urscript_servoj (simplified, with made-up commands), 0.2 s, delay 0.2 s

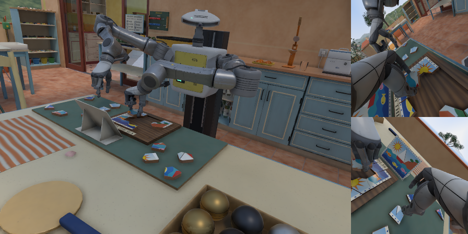R joints 103 75 -104 133 59 -50 76, 592 -181 122, -1 0 -100, 95 31 0, 38, tips 12 13 134, 16 88 136, 7 47 80, -11 43 71. L joints 78 52 -68 111 112 -50 -29, 567 4 74, -3 -15 -99, 11 98 -15, 29, tips 13 -17 134, 17 -75 135, 7 -48 68, -11 -47 60. Torso joints 529. Base. Camera 1250 690 444, -77 -52 -37, -58 81 8
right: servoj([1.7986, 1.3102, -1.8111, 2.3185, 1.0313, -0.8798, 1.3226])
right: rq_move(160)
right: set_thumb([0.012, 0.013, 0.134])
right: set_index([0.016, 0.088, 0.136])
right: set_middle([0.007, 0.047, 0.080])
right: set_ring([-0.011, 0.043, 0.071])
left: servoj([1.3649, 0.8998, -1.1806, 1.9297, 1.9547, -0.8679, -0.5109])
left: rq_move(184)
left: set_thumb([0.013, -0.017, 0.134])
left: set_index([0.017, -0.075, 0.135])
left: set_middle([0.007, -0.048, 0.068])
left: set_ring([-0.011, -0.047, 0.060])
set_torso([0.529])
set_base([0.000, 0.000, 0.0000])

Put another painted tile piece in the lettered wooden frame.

right: servoj([1.7835, 1.3087, -1.8128, 2.3181, 1.0090, -0.8769, 1.3316])
right: set_index([0.016, 0.089, 0.136])
left: servoj([1.3464, 0.8654, -1.1953, 1.9021, 1.9333, -0.8354, -0.5223])
left: rq_move(222)
left: set_thumb([0.014, -0.026, 0.133])
left: set_index([0.017, -0.068, 0.134])
set_base([0.000, 0.000, -0.0003])
